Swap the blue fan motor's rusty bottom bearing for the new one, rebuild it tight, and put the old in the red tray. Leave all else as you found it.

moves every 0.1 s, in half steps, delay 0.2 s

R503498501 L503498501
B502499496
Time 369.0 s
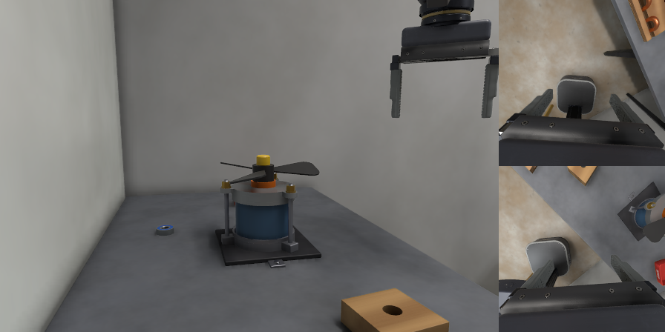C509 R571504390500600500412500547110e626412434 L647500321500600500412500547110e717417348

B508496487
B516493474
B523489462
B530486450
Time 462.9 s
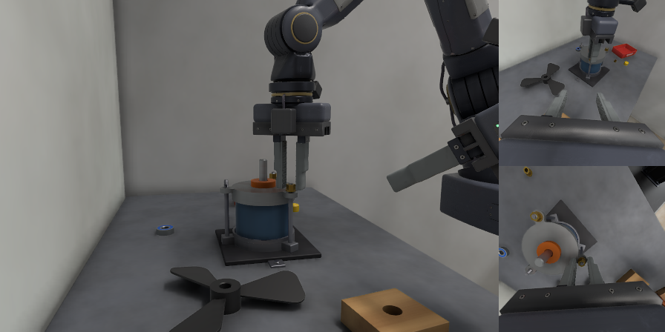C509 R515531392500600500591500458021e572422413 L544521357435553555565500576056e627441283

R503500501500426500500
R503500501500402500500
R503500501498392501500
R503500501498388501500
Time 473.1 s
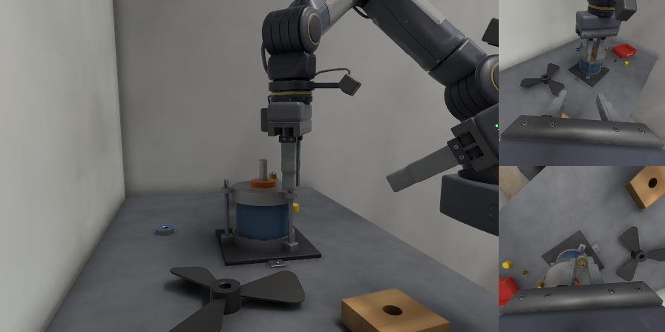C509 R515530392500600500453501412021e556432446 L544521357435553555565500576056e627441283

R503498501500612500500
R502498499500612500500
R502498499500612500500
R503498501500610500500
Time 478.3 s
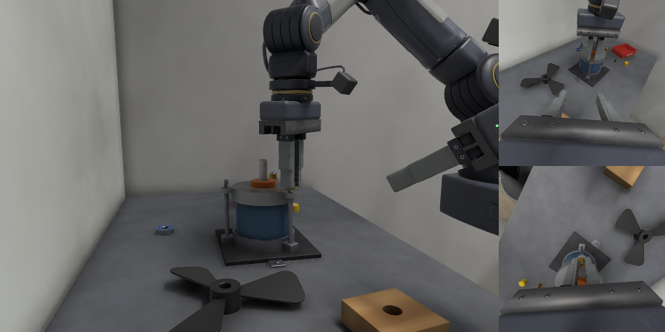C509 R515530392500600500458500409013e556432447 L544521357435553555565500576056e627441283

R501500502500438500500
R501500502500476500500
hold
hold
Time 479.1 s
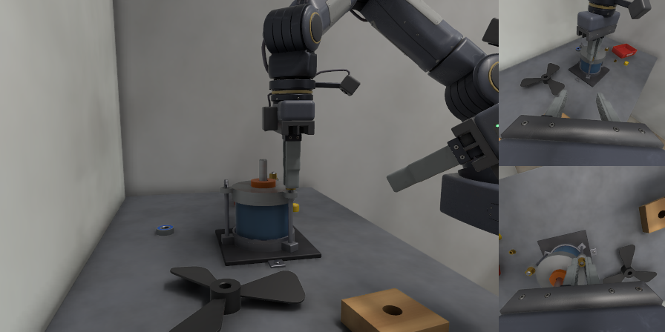C509 R515530392500600500504500400013e555434449 L544521357435553555565500576056e627441283

R502498499500574500500
R502498499500598500500
R502498499500608500500
R502498499500610500500
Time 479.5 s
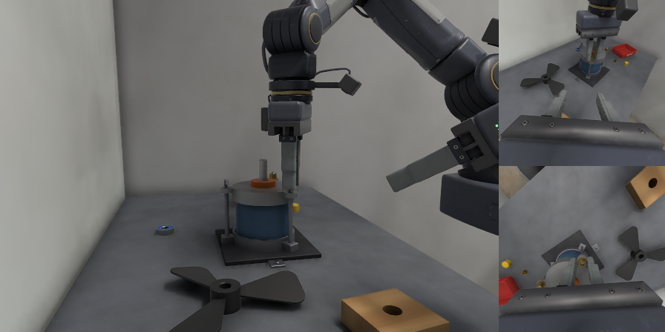C509 R515530392500600500452500412021e556432446 L544521357435553555565500576056e627441283

R503496501500610500500
R503498501500610500500
R503498501500612500500
R502498499500610500500
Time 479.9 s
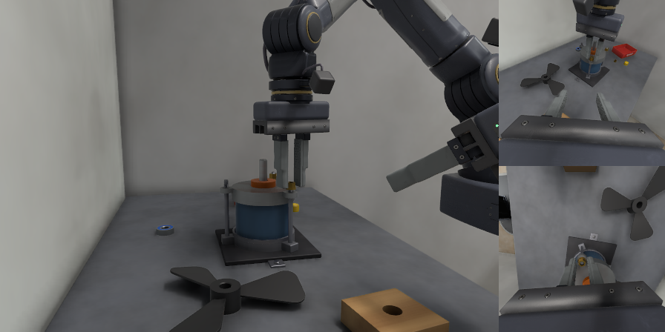C509 R515530392500600500403500476021e559429441 L544521357435553555565500576056e627441283

R500498500500608500500e505494482
R500498500500608500500
R503500501500612500500
R503498501500612500500
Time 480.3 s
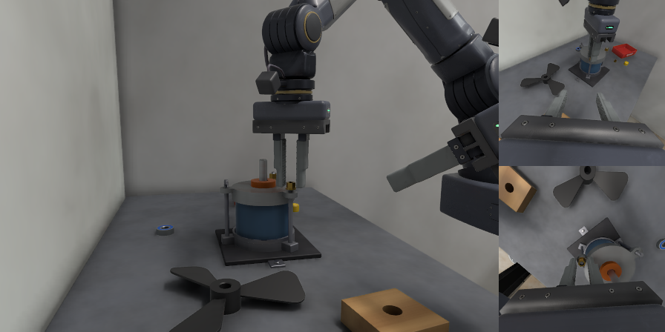C509 R515530392500600500417500555021e561426437 L544521357435553555565500576056e627441283

R503498501500610500500
R502498499500610500500
R502500499500608500500
R500498500500610500500
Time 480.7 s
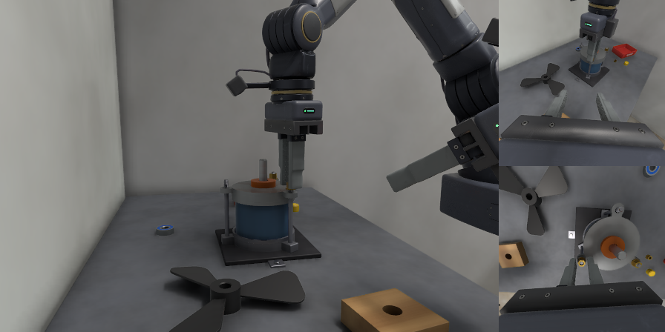C509 R516530392500600500487500599021e564424431 L544521357435553555565500576056e627441283

R501498502500610500500
R503498501500610500500
R503500501500612500500
R503500501500610500500
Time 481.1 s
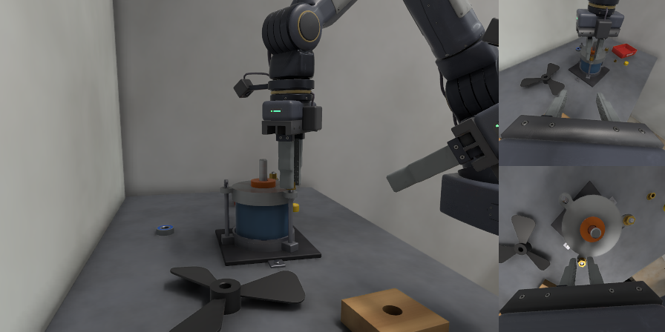C509 R515530392500600500565500576021e567422425 L544521357435553555565500576056e627441283

R503498501500610500500
R501498502501608502500
R500500500501610502500
R502500499500602500500e509502472
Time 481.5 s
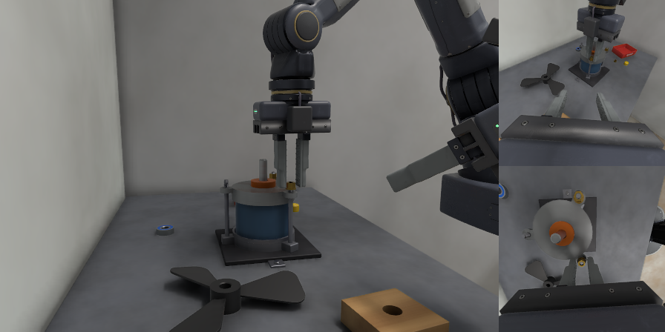C509 R515530392500600500600500504021e570421418 L544521357435553555565500576056e627441283

R503498501500564500500
R503498501500522500500
hold
hold
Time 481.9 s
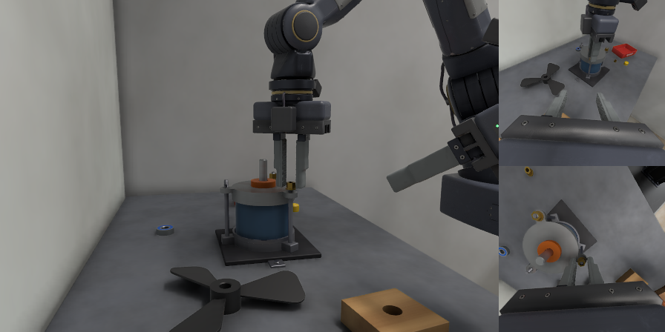C509 R515530391500600500590500455021e572421414 L544521357435553555565500576056e627441283

R501498502500522500500
R501498502500546500500
R502498499500554500500
R503498501500552500500
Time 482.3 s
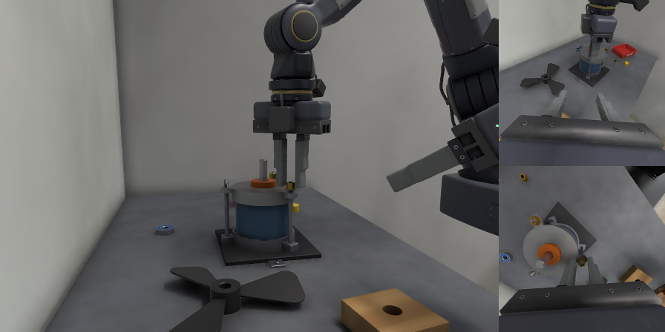C509 R515530392500600500581500441021e572422413 L544521357435553555565500576056e627441283

R501500502500532500500
R501500502
hold
R503498501501500502500
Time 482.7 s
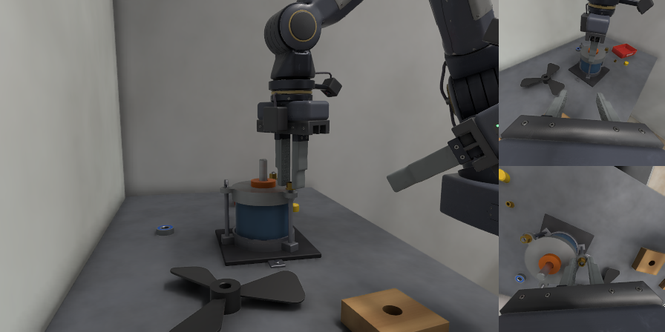C509 R515530392500600500564500423021e573422410 L544521357435553555565500576056e627441283

hold
hold
R501498502500496500479
R501498502500492500500
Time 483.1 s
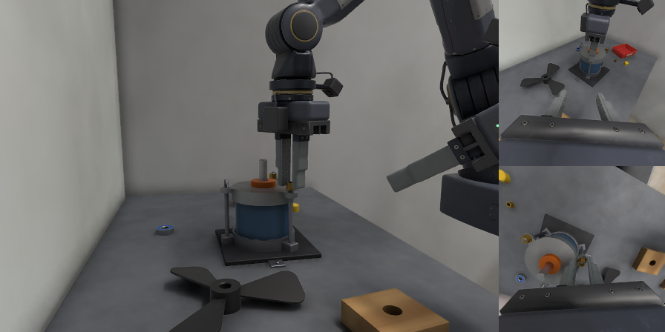C509 R515530392500600501564501423021e574422410 L544521357435553555565500576056e627441283

R501500502500476500500
R502500499500454500500
R501500502500426500500
R503500501499400498500
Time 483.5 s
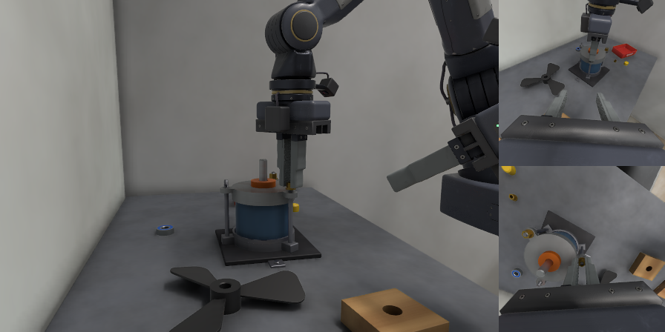C509 R515530392500600501577501437012e573422412 L545521357435553555565500576056e627441283

R503500501499390498500
R503500501500390500500
R503500501499388498500
R503500501499390498500
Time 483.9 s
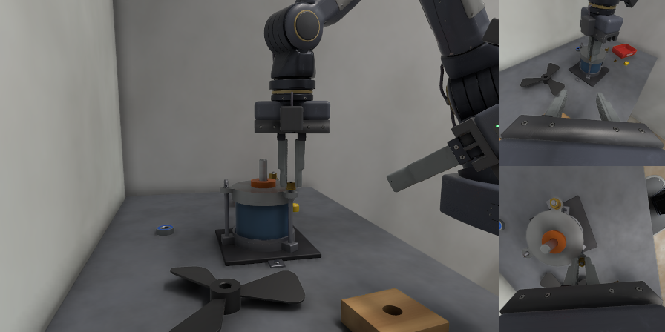C509 R515530392499600500599501511012e570421419 L544521357435553555565500576056e627441283

R503500501500392500500
R503500501500390500500
R503500501499388498500
R503500501500392500500
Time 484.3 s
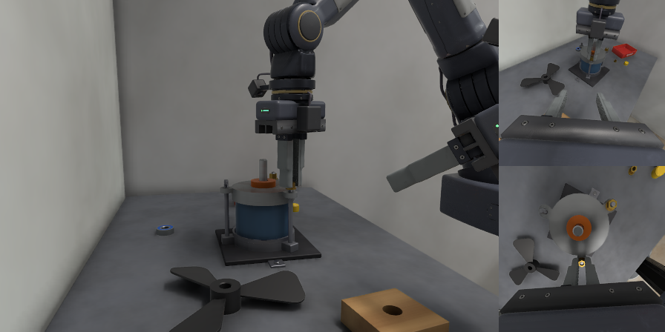C509 R515530392500600500559500581012e567422426 L544521357435553555565500576056e627441283

R503500501500392500500
R503500501500392500500
R503500501500388500500
R503500501502392499500
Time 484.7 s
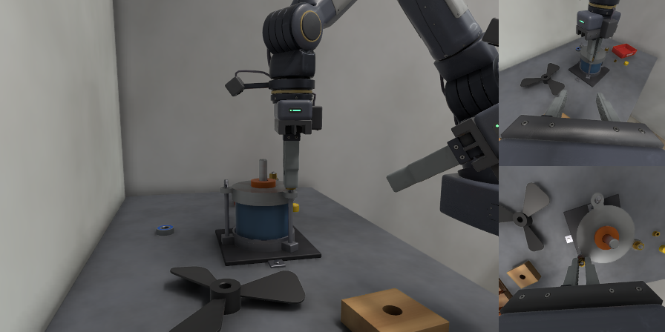C509 R515530392500600500479500598012e564424432 L544521357435553555565500576056e627441283

R503500501500388500500
R503500501500390500500e482516528
R503500501500390500500
R503500501500390500500
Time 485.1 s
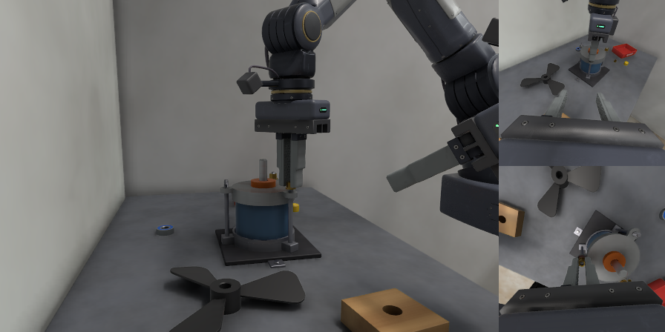C509 R515530391500600500414500550012e561427438 L544521357435553555565500576056e627441283

R503500501500388500500
R503500501500392500500
R501500502500390500500
R501500502500390500500
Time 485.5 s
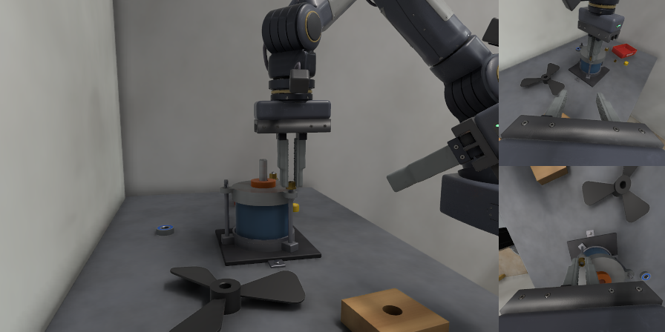C509 R515530392500600500405500470012e558429442 L544521357435553555565500576056e627441283

R503500501500388500500
R503500501500388500500
R501500502500390500500
R501500502500396500500
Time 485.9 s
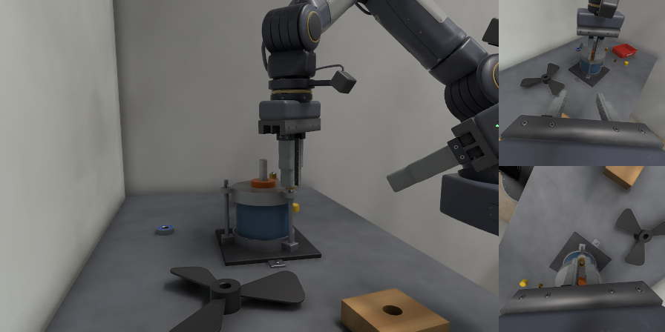C509 R515530392500600500458501409012e556433447 L544521357435553555565500576056e627441283

R503500501498438501500
R503498501498478501500
hold
hold
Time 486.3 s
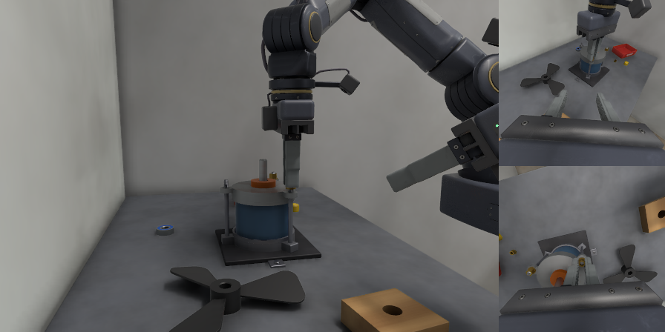C509 R515530392500600500507500400012e555434449 L544521357435553555565500576056e627441283

R500500500500504500510
R500500500500510500509
R503500501500526500500
R503500501501546502500
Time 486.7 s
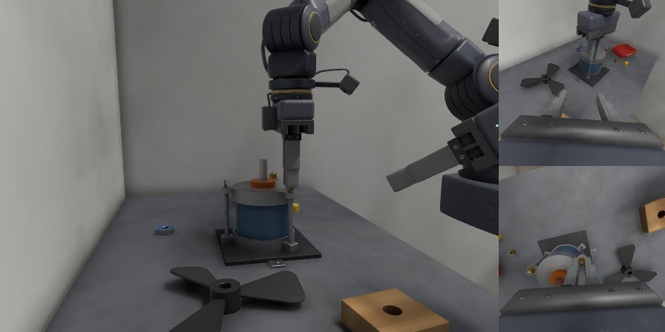C509 R515530392500600500503500400012e555434449 L544521357435553555565500576056e627441283

R503500501500570500500
R502498499500588500500
R500496500500596500500
R502498499500598500500
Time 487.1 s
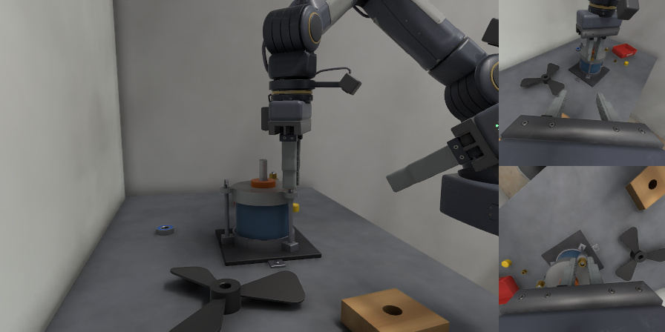C509 R515530392500600500455500411021e556432446 L544521357435553555565500576056e627441283

R503498501500600500500
R503498501500598500500e504492485
R502498499500600500500
R502500499500600500500
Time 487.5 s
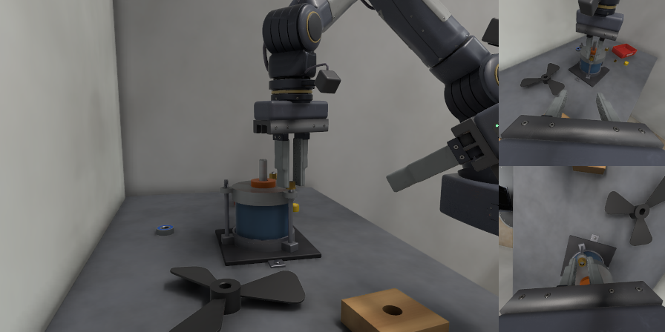C509 R515530392500600500406500465021e558429443 L544521357435553555565500576056e627441283

R501498502500598500500
R501498502500590500500
R503498501500556500500
R503498501500520500500
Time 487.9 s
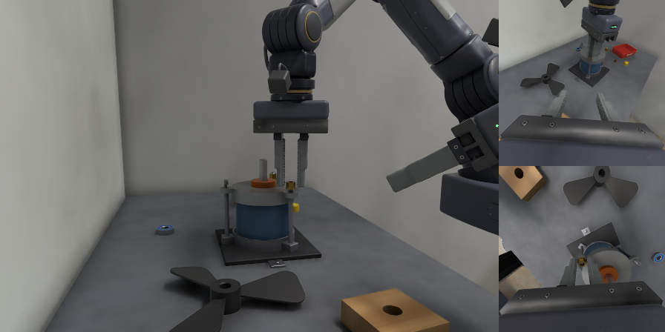C509 R515530392500600500407500536021e560427438 L544521357435553555565500576056e627441283

hold
hold
R502498499500496500480
R502498499500490500500
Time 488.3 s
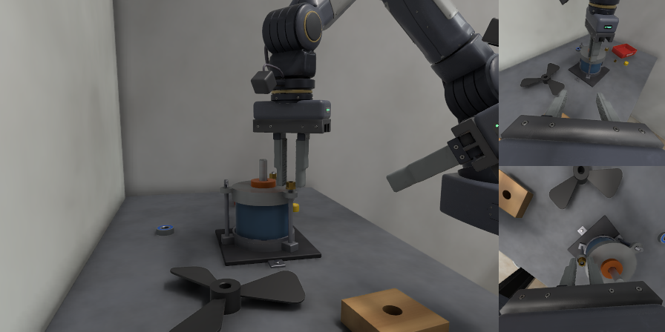C509 R515530392500600500411500545021e561427438 L544521357435553555565500576056e627441283

R501500502500474500500
R501500502500454500500
R503498501500432500500
R503498501500418500500
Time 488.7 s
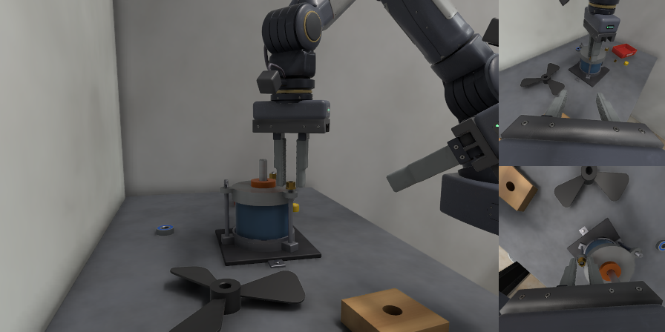C509 R515530392500600500403500526014e560427439 L544521357435553555565500576056e627441283

R503500501500410500500
R502500499500408500500
R502498499500408500500
R501498502500408500500
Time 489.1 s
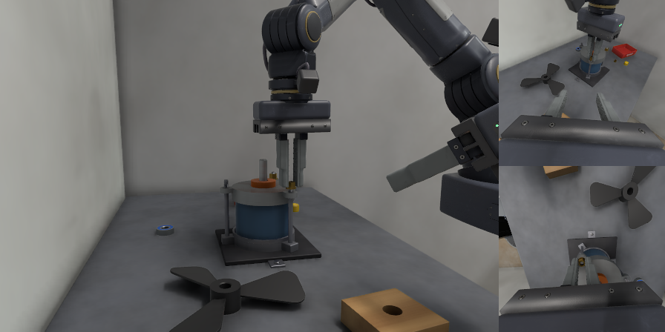C509 R515530392500600500408501461013e558429443 L544521357435553555565500576056e627441283

R501498502500410500500
R503498501500416500500
R503494501498448501500
R503492501498482501500
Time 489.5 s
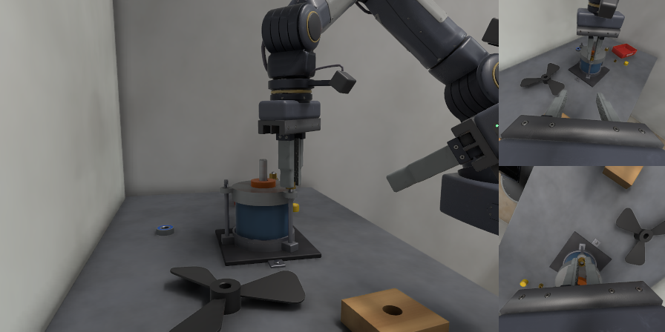C509 R515530392500600501453501412013e556432446 L544521357435553555565500576056e627441283

R503494501500498500500
R502496499
hold
hold
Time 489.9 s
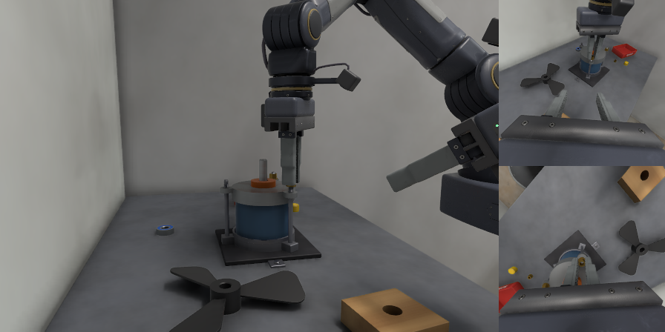C509 R515529392500600500460500408013e556432447 L544521357435553555565500576056e627441283

R502478505500510500500
R504460518500524500500
R510468552500546500500
R517490587500566500500
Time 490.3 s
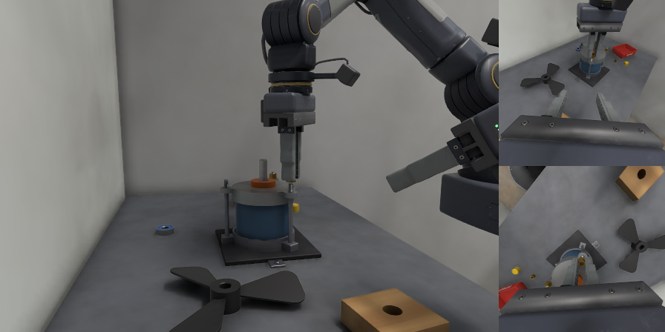C509 R516525393500600500452500412013e559430448 L544521357435553555565500576056e627441283

R519500601500576500500
R518498604500578500500
R518498604502578499500
R520500603502576499500
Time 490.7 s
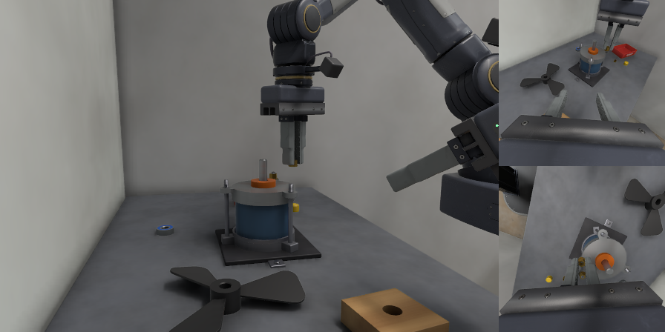C509 R519523413500600500414500449013e570423456 L544521357435553555565500576056e627441283

R518504599500578500500
R518510593500582500500
R516530579502584499500
R511552563502584499500
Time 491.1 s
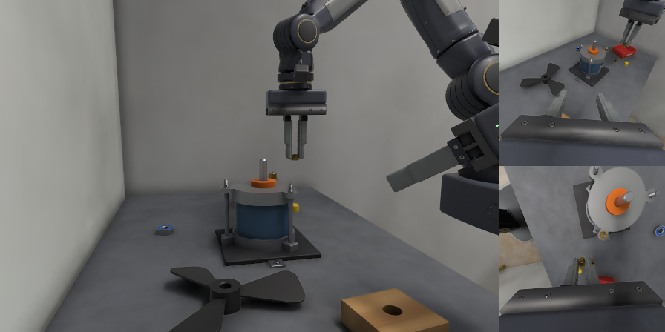C509 R522525435500600500400500507013e580419460 L544521357435553555565500576056e627441283

R507576536500582500500
R504592518501580502500e445534500
R502592505501574502500e438538495
R503586503500566500500
